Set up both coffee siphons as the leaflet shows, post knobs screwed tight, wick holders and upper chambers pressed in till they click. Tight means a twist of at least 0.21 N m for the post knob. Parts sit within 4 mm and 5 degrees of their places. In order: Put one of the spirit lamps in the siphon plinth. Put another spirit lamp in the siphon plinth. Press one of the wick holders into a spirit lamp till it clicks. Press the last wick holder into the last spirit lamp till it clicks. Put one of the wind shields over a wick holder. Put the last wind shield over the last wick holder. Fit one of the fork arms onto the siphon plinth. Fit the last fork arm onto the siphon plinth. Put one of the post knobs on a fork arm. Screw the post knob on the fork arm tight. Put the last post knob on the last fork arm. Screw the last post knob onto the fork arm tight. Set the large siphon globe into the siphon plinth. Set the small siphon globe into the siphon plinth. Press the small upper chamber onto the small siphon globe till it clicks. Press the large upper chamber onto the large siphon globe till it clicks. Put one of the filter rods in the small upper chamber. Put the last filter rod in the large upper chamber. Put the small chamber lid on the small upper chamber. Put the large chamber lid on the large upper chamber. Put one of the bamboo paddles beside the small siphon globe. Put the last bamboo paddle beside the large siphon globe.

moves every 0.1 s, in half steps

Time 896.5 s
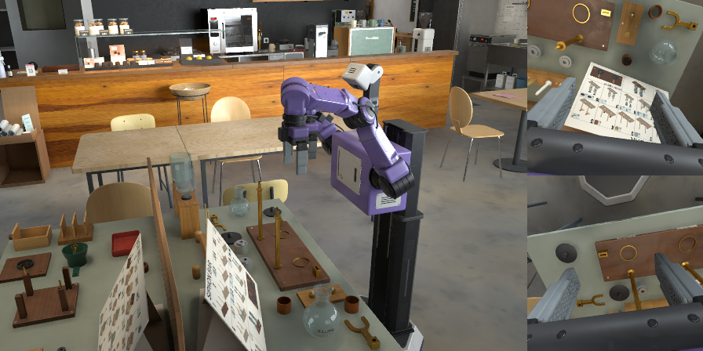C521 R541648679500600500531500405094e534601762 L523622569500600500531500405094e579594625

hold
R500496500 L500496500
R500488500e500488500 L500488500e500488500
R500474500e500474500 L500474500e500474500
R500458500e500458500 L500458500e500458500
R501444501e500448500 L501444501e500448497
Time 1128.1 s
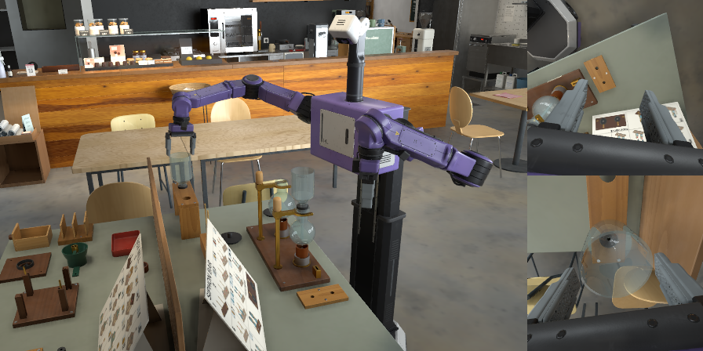C521 R409657712490599494413488453094e486595760 L574640546500600500472500404066e649620559

R493528496506500489500
R500534500509500486500
R503538503510500482500
R501530501
hold
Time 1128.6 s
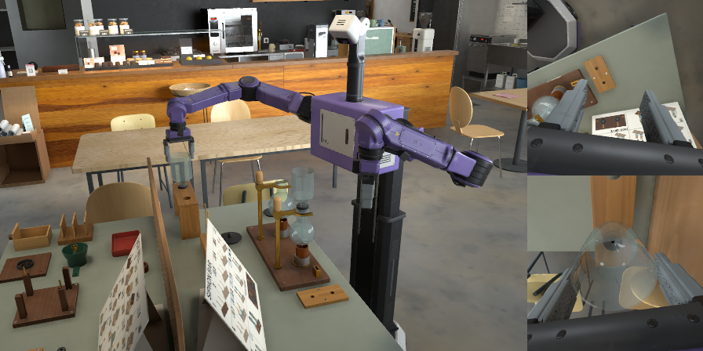C521 R409663712499600499412498453094e482596753 L574640546500600500472500404066e649620559

hold
hold
hold
hold
R499502501500500500460
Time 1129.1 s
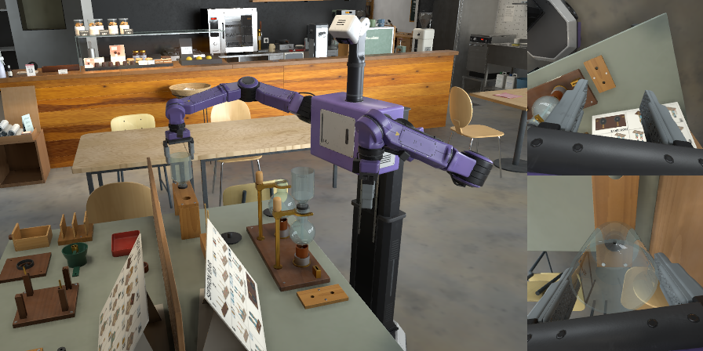C521 R409664711500600500412500453094e482596752 L574640546500600500472500404066e649620559

R500502500500500500460
R500502500500500500460
R500504500500500500490
R499504501500500500490
R500504500500500500490
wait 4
R499488501
R499470501
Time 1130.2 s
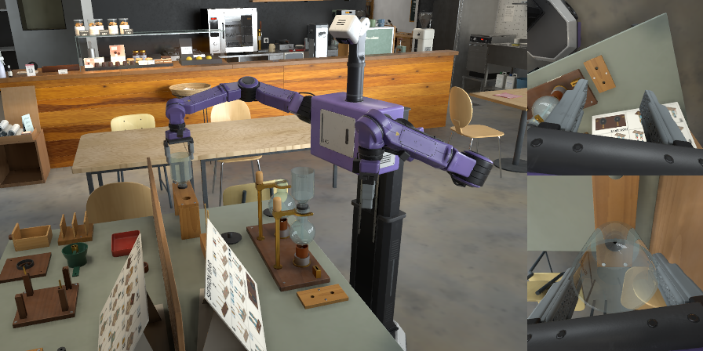C521 R409663711500600500412500453090e482596752 L574640546500600500472500404066e649620559

R499448501
R500426500
R501398499
R501376499
R500358497
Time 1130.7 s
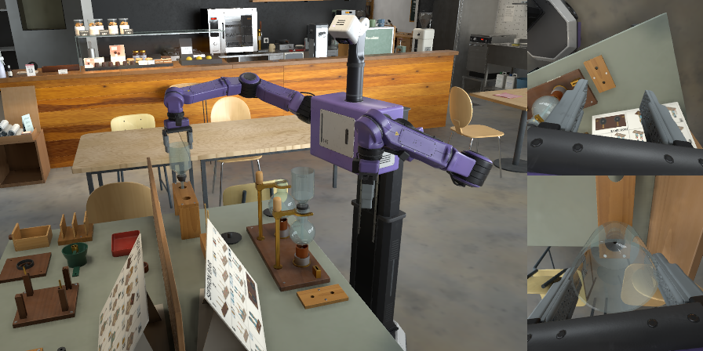C521 R409649712500600500412500452090e483591751 L574640546500600500472500404066e649620559

R499352499
R501348499
R507352496501498501500
R533372482500488503500
R562400469499474501500
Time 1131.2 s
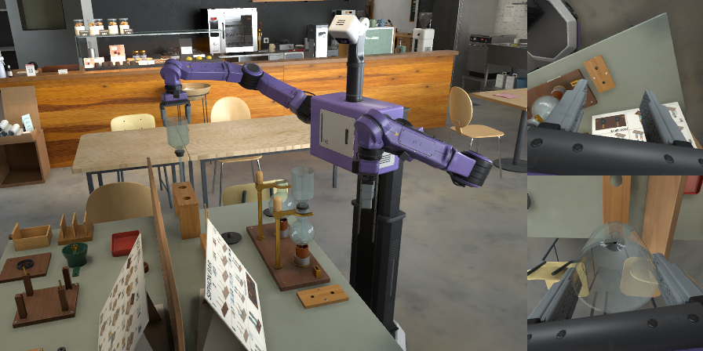C521 R410622711500600500413500451090e486580744 L573640546500600500472500404066e649620559

R589430457500462500500
R607450450499456499500
R616462448500452500500
R619466445500450500500
R619468445500450500500
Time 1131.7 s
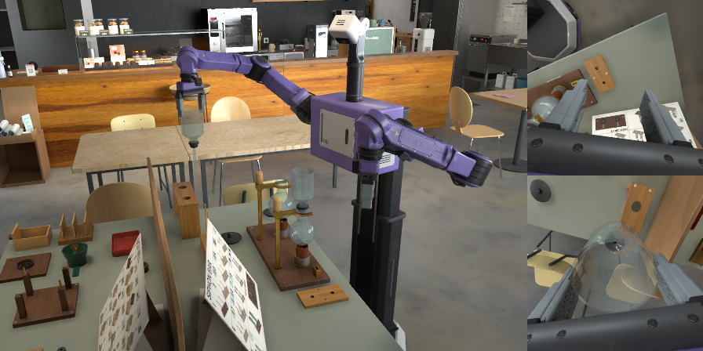C521 R429611702499600500430499429090e493574753 L573640546500600500472500404066e648620559

R617468443500450497500
R619468445500450497500
R619470445500448497500
R619470445500448500500
R620470444500450500500
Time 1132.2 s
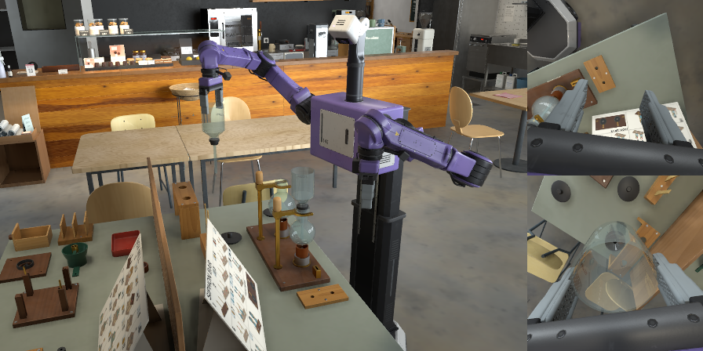C521 R452605691500600500458500409090e499570758 L573640546500600500472500404066e648620559

R620472444500450500500e508490500
R620474444500450497500e502494496
R619478445500448497500
R620482446500450497500
R620486446500450500500
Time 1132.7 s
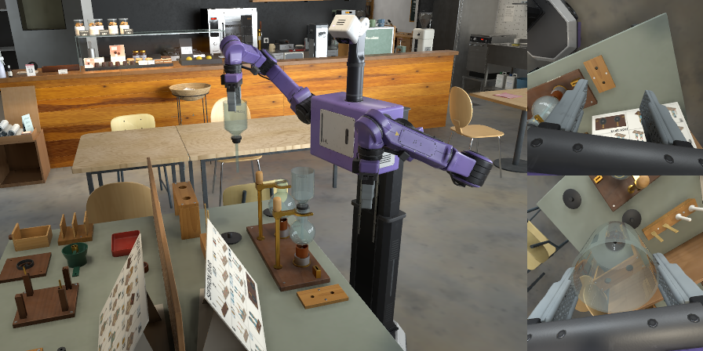C521 R474601680500600500490500400090e500568757 L573640546500600500472500404066e649620559

R623488446500450500500
R623492446500448500500e495486469
R623494446500448500500e488492462
R623498446499448499500 Le507494502
R620498449500450497500
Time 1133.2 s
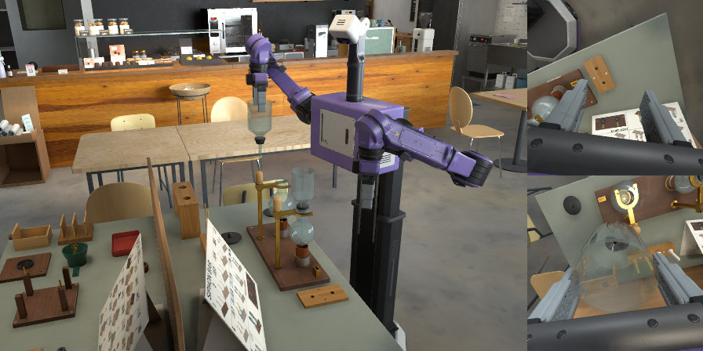C521 R498599670499600500524500403090e499566751 L574640546500600500472500404066e649620559

R612498452500454497500
R597498460501460499500
R567500472
R539500485500486500500
R514500495499494499500
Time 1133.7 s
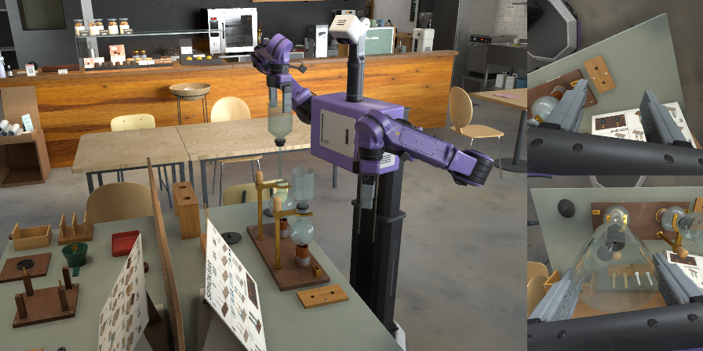C521 R515599662500600501546501411090e500562743 L574640546500600500472500404066e649619559

hold
hold
hold
R503530497
R504564496501500501500
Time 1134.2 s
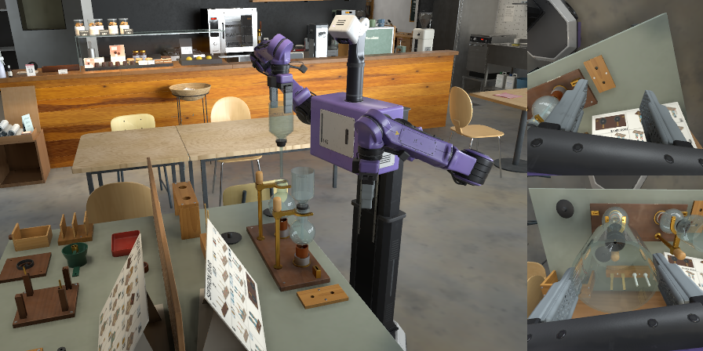C521 R516600662500600500547500412090e499562743 L574640546500600500472500404066e649619559

R503596497
R501612499
R500618500
R501616501
R503604503
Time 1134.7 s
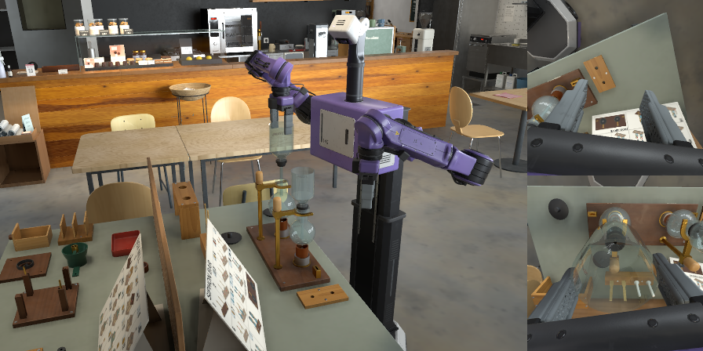C521 R516621662500600500547501412090e493569742 L573640546500600500472500404066e649619559

R501588501
R501568501
R501552501
R501542501
R501534501
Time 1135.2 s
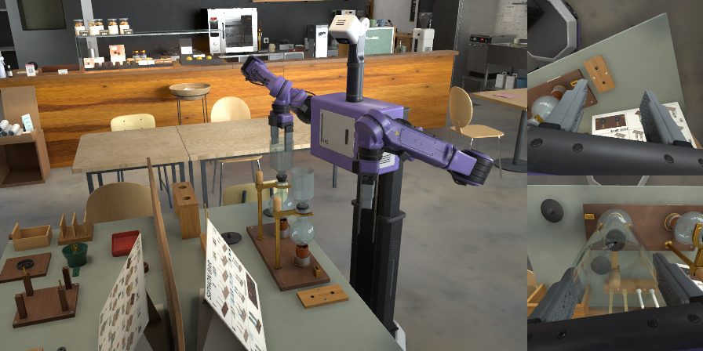C521 R516635662500600501547501412090e489573741 L573640546500600500472500404066e649619559

R500524500
R500512500
hold
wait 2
R500510500
R500514500
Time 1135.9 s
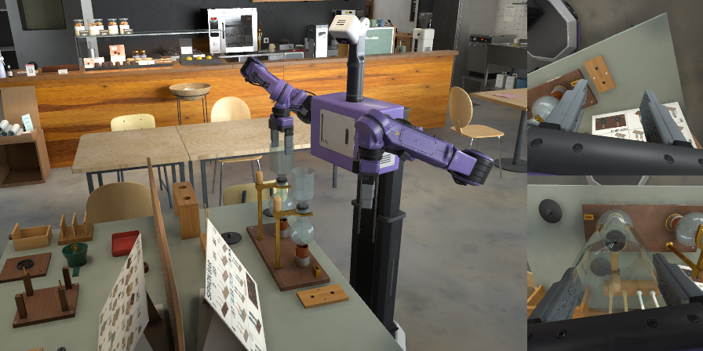C521 R516638662500600501547501412090e489574740 L574640546500600500472500404066e649619559

R500518500
R500522500
hold
R499522499
hold
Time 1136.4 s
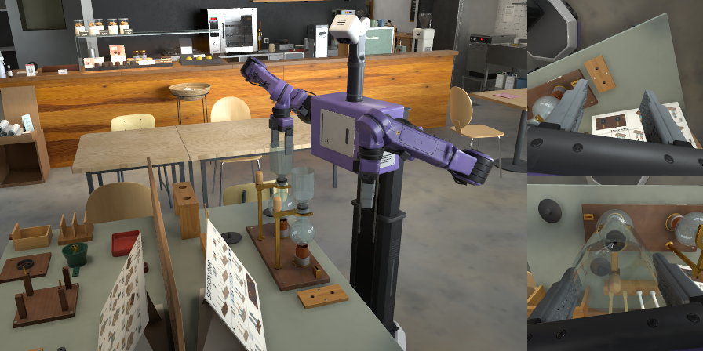C521 R516638662500600500547500412090e488574740 L574640547500600500472500404066e649619559

R499520499
R499512499
R499504499
hold
R500502500
hold
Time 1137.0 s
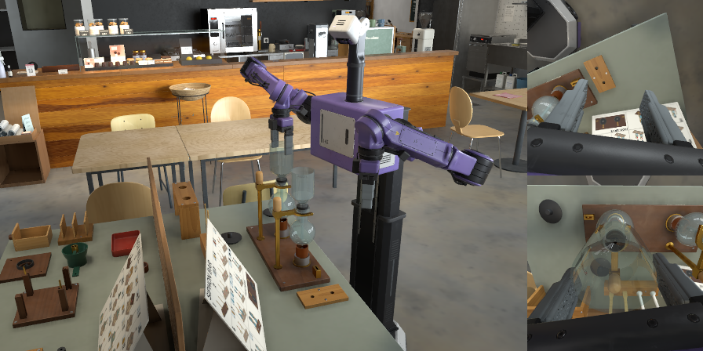C521 R516638662500600501547501412090e489574740 L574640546500600500472500404066e649619559

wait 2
R500500500
R500500500500500500510
hold
R500500500
hold
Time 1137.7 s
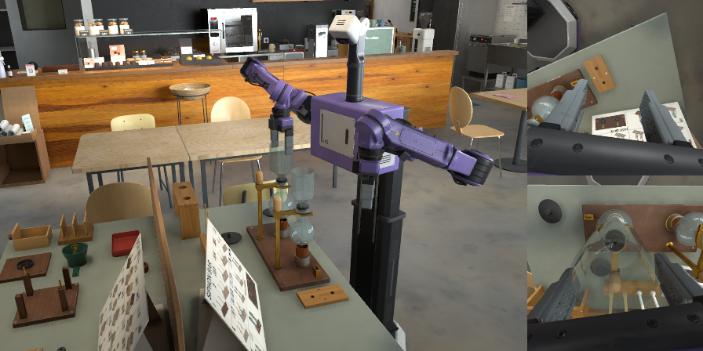C521 R516638662500600500547500412094e489574741 L574640546500600500472500404066e649619559

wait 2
R500464500
R500428500
R497390497
R490380490
R465424469500498503500
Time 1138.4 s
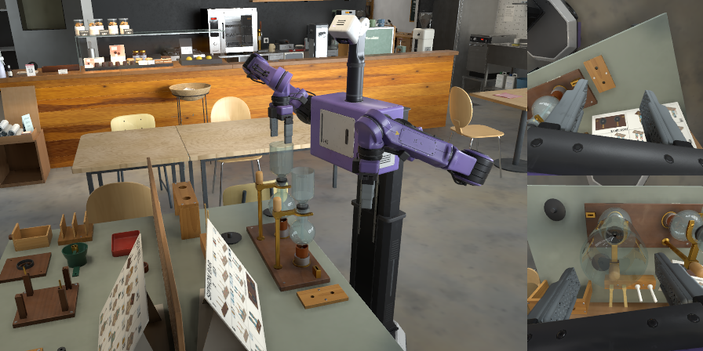C521 R515625662500600500547500412094e492570742 L574640546500600500472500404066e649619559

R436482445498498504500
R413536429497498506500
R400566421496498507500
R399582423494496508500
R401588425494496508488
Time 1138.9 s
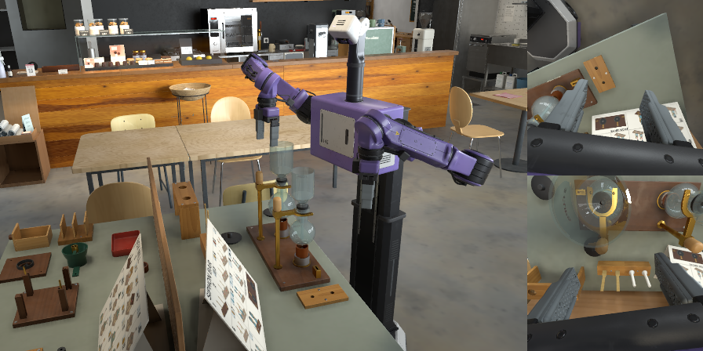C521 R500628649497600499548500412094e490571733 L573640546500600500472500404066e649619559

R404592428494496508500
R406596430496496510488
R405600433496498510500
R407604434496498510489
R407604434494496508500
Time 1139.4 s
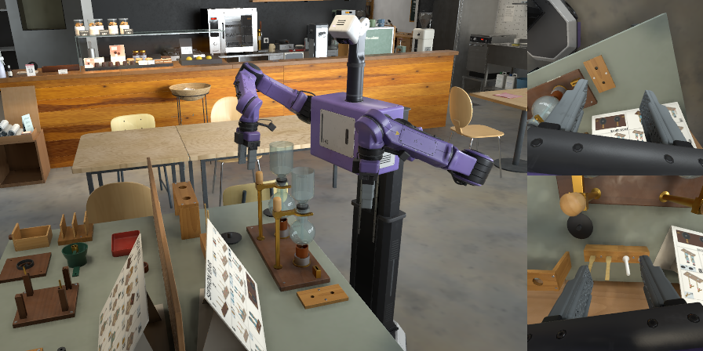C521 R482646635492600496550501413060e484578720 L574640546500600500472500404066e649619559

R408604436493496510489
R407602437493496510500
R408604436493496510489
R408602436494496508500
R411602438494498508489
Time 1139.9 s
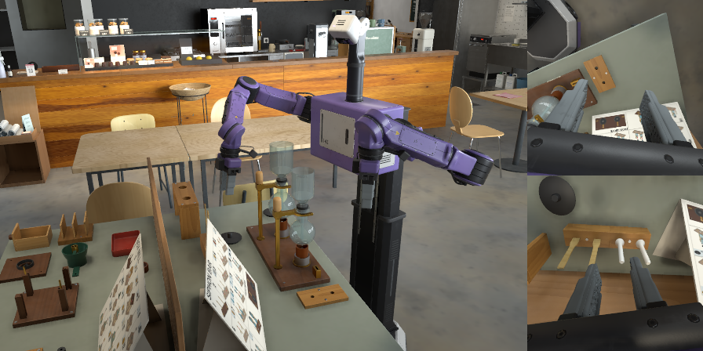C521 R464666623487599493552500415038e481591707 L574640546500600500472500404066e649619559

R419592444494498508500
R433576453
R456552468
R476528484496498504500
hold
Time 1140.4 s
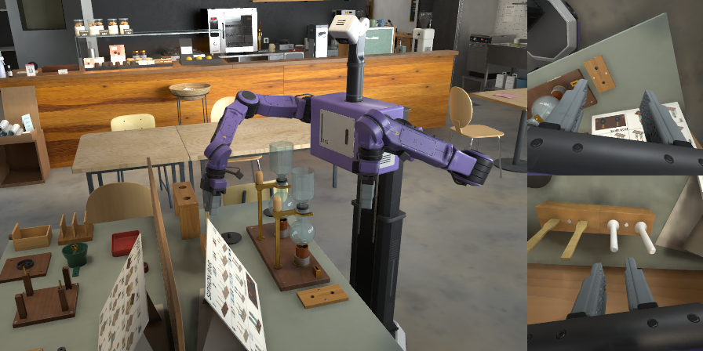C521 R452679614484598490553500415027e482602697 L573640546500600500472500404066e649619559

hold
hold
R500502500500500500500
hold
hold
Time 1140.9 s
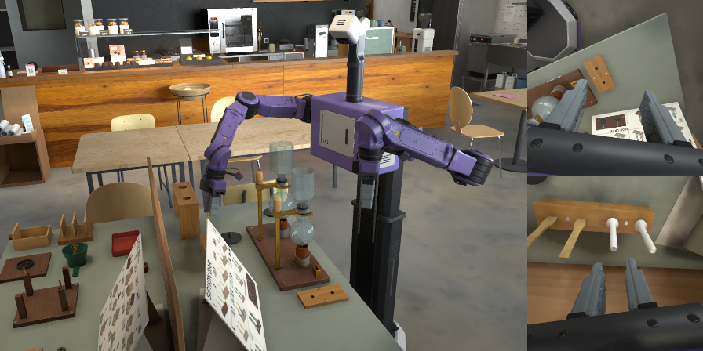C521 R452680614483598489553500415027e482602698 L574640546500600500472500404066e649619559

R500524500
R501550501500502500500
R501570501
R500576500
R501570499 L500500500
